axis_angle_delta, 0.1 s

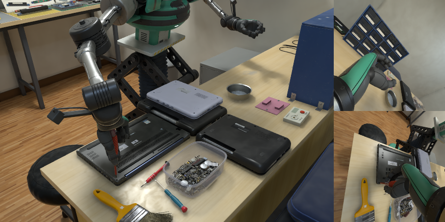R 323 -670 95, 23 -6 -97, -71 67 -21, 10, tips 16 33 124, 24 58 125, 6 57 125, -10 44 56, -22 42 50. L 363 211 207, 37 -93 -2, -93 -36 -3, 42, tips 15 -18 124, 23 -75 126, 6 -75 125, -10 -40 66, -21 -39 60. Base. Camera 764 -1092 584, -47 72 -51, 84 54 -2

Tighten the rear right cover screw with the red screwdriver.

right position: 0.0 0.1 0.1; rotation: -0.02 0.01 1.00 26.5; gripper: 0.1; thumb: 0.2 1.8 -0.6; index: -0.2 -0.9 -0.4; middle: 0.0 -0.6 -0.3; ring: 0.0 0.0 0.0; little: 0.0 0.0 0.0
left position: 0.0 0.0 0.0; gripper: 4.2; thumb: 0.0 0.0 0.0; index: 0.0 0.0 0.0; middle: 0.0 0.0 0.0; ring: 0.0 0.0 0.0; little: 0.0 0.0 0.0
base: 0.0 0.0 0.0
